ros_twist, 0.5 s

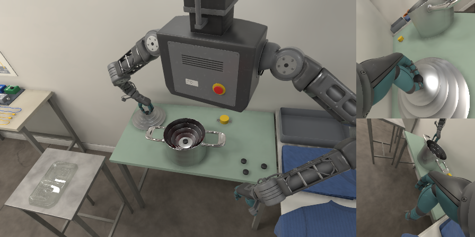R -241 -245 213, -7 -15 -99, 46 87 -17, 79, tips 15 0 124, 21 93 125, 4 94 126, -12 94 122. L 182 571 67, 0 -1 -100, -25 97 -1, 22, tips 20 -28 124, 23 -67 125, 6 -65 124, -10 -43 56. Base. Camera -692 -292 1171, 58 40 -71, 47 -87 -11

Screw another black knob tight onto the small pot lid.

right_twist: {linear: {x: 0.000, y: 0.000, z: 0.000}, angular: {x: 0.00, y: 0.00, z: 0.00}}
right_gripper: {position: 0.079}
right_thumb: {thumb_x: 0.000, thumb_y: 0.000, thumb_z: 0.000}
right_index: {index_x: 0.000, index_y: 0.000, index_z: 0.000}
right_middle: {middle_x: 0.000, middle_y: 0.000, middle_z: 0.000}
right_ring: {ring_x: 0.000, ring_y: 0.000, ring_z: 0.000}
left_twist: {linear: {x: 0.000, y: 0.004, z: 0.005}, angular: {x: -0.02, y: -0.01, z: -1.58}}
left_gripper: {position: 0.009}
left_thumb: {thumb_x: 0.008, thumb_y: 0.055, thumb_z: 0.024}
left_index: {index_x: 0.005, index_y: -0.032, index_z: 0.011}
left_middle: {middle_x: 0.000, middle_y: -0.025, middle_z: 0.011}
left_ring: {ring_x: 0.000, ring_y: 0.000, ring_z: 0.000}
cmd_vel: {linear: {x: 0.000, y: 0.000}, angular: {z: 0.000}}
